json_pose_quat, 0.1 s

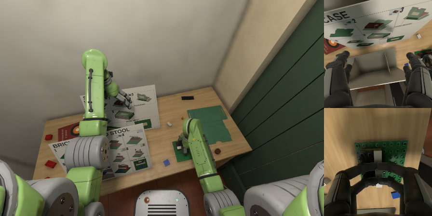R 399 -138 34, 0 0 -100, -98 -19 0, 0, tips 18 -8 128, 18 5 128, -18 6 128, -18 -7 128. L 519 235 302, 0 0 -100, -1 -100 0, 126, tips 18 74 147, 18 -74 147, -18 -74 147, -18 74 147. Base. Head 0 55. Camera 105 0 862, 57 0 -82, 0 -100 0
{"right": {"position": [0.399, -0.138, 0.034], "rotation": [0.001, -0.772, 0.635, 0.001], "gripper": 0.000, "thumb": [0.018, -0.008, 0.128], "index": [0.018, 0.005, 0.128], "middle": [-0.018, 0.006, 0.128], "ring": [-0.018, -0.007, 0.128]}, "left": {"position": [0.519, 0.235, 0.302], "rotation": [0.001, 1.000, -0.004, -0.002], "gripper": 0.126, "thumb": [0.018, 0.074, 0.147], "index": [0.018, -0.074, 0.147], "middle": [-0.018, -0.074, 0.147], "ring": [-0.018, 0.074, 0.147]}, "base": [0.000, 0.000, 0.000], "head": [0.000, 0.961]}

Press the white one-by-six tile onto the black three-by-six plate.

{"right": {"position": [0.399, -0.138, 0.038], "rotation": [0.001, -0.773, 0.635, 0.001], "thumb": [0.018, -0.009, 0.130], "index": [0.018, 0.008, 0.129], "middle": [-0.018, 0.008, 0.130], "ring": [-0.018, -0.007, 0.129]}, "left": {"position": [0.518, 0.235, 0.303], "rotation": [0.001, 1.000, -0.003, -0.002]}, "head": [0.002, 0.960]}
